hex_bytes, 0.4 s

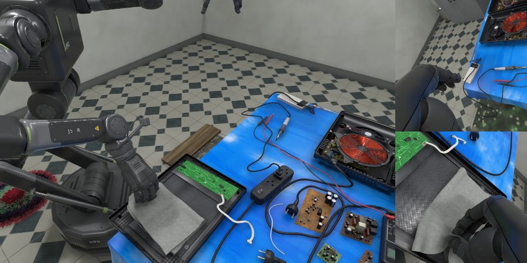R -152 613 473, -7 100 6, 77 9 -63, 2, tips 17 41 122, 21 58 125, 4 59 125, -12 53 122, -28 56 109. L 78 220 923, -1 100 0, -99 -1 -10, 96, tips 15 12 123, 21 -106 124, 4 -106 125, -13 -107 122, -28 -104 102. Camera 667, 0 63 78, 100 0 0

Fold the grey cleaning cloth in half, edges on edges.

830803554800800800FFF8008008008008008008008008008008008007FE7F28008037FD802800800800000800800800800800800800800800800800800800800800
